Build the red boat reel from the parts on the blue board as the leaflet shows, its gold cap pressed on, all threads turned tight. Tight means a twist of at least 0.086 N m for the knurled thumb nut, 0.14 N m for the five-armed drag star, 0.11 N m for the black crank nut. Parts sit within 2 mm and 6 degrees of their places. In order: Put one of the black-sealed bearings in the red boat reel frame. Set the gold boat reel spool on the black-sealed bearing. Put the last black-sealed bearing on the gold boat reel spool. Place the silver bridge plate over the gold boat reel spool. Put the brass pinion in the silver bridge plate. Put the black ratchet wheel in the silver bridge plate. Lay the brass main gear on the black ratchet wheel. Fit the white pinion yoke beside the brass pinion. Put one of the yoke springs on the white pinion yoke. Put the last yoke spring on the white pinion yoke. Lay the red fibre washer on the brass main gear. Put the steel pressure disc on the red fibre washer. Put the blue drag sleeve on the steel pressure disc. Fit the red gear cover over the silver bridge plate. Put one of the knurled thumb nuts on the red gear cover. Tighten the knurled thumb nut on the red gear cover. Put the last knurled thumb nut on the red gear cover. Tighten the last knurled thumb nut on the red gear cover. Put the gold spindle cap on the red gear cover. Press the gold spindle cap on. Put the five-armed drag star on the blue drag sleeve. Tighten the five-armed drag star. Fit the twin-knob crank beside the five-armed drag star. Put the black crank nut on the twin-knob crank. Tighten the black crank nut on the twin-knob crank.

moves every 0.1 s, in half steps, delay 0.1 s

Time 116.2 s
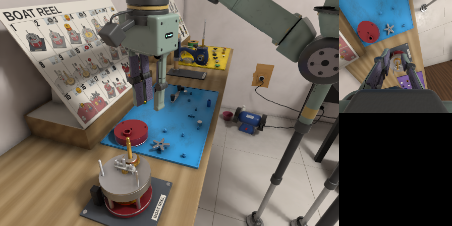C533 R491547339499600500578501437028e527498418

R558542591
R557542589
R556542586e569540580
R557542589
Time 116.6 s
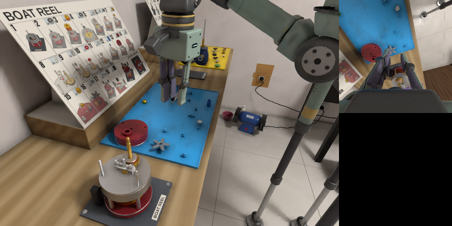C533 R503555359499600500578501437026e541503437

R556542590
R555540588501502498500
R557542589
R557542589
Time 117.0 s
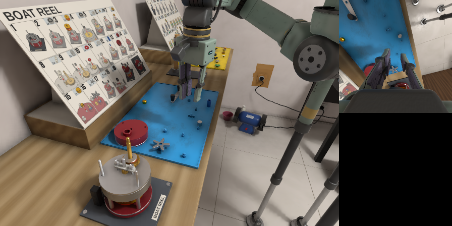C533 R515564378499600500577500437026e560512453

R555540588
R555540588
R554544587
R552546581
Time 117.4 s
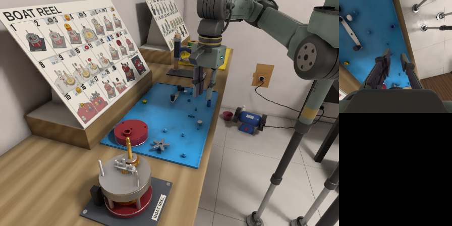C533 R527573397500600500577500436026e585523462

R542542564
R528534544
R513520521
R503506506
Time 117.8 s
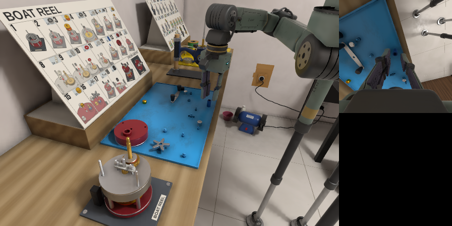C533 R535582409500600500577500436026e606532463

hold
hold
R498512499
R498522499
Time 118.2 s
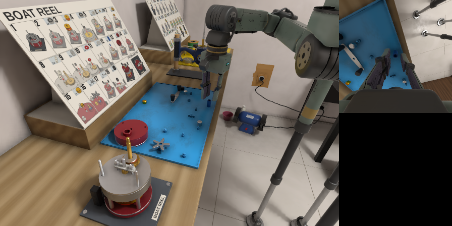C533 R535582410500600500577500436026e607533463

R500522500
R500518500
hold
R500504500
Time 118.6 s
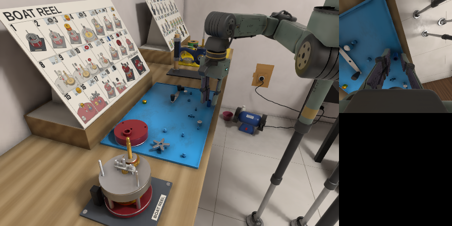C533 R535587409500600500577500436026e607535463

hold
hold
R500500500500502500474
hold
hold
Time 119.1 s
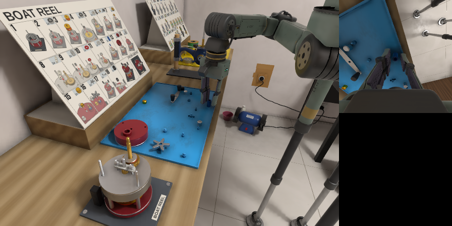C533 R535587410500600500577500436020e607535463

hold
hold
hold
hold
